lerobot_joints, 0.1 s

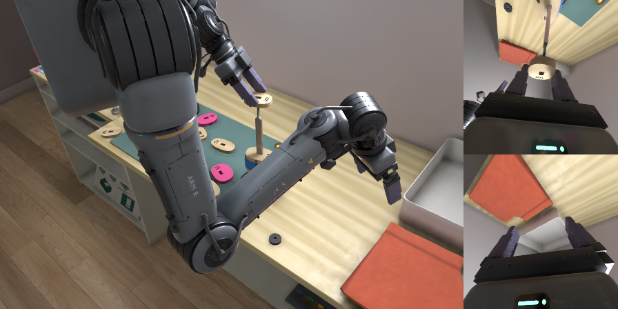R joints -2 6 -15 113 29 -90 -12, 469 -215 287, 34 0 -94, 0 100 0, 94. L joints 47 68 -86 138 -28 -39 77, 342 135 344, 42 -44 -79, 73 69 0, 48. Torso joints 748. Base. Camera -22 -716 948, 24 72 -65, 93 -37 -7
{"right_j1.pos": -1.7, "right_j2.pos": 6.3, "right_j3.pos": -14.8, "right_j4.pos": 112.8, "right_j5.pos": 28.6, "right_j6.pos": -90.3, "right_j7.pos": -12.4, "right_grip.pos": 100, "left_j1.pos": 47.3, "left_j2.pos": 67.9, "left_j3.pos": -86.1, "left_j4.pos": 137.9, "left_j5.pos": -27.8, "left_j6.pos": -38.7, "left_j7.pos": 77.5, "left_grip.pos": 51, "t1.pos": 747.6, "forward.pos": 0.0, "left.pos": 0.0, "turn_left.pos": 0.0}

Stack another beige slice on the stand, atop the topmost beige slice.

{"right_j1.pos": -1.7, "right_j2.pos": 6.3, "right_j3.pos": -14.8, "right_j4.pos": 112.8, "right_j5.pos": 28.6, "right_j6.pos": -90.3, "right_j7.pos": -12.4, "right_grip.pos": 100, "left_j1.pos": 46.1, "left_j2.pos": 67.7, "left_j3.pos": -86.5, "left_j4.pos": 137.0, "left_j5.pos": -25.9, "left_j6.pos": -38.6, "left_j7.pos": 75.4, "left_grip.pos": 41, "t1.pos": 747.6, "forward.pos": 0.1, "left.pos": 0.1, "turn_left.pos": 0.0}
